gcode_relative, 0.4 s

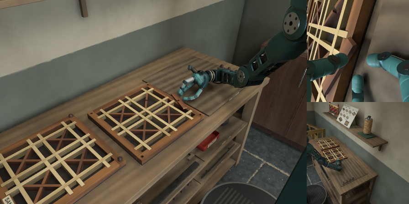R 516 -14 36, 31 79 -53, -20 -49 -85, 31, tips 0 -25 153, 20 12 152, -20 12 152. Base. Camera -98 803 745, 57 -56 -60, -70 -71 0

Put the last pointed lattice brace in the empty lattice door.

G91 G1 X9.8 Y22.6 Z-2.6 A0.0 B0.0 C0.0 S31.4
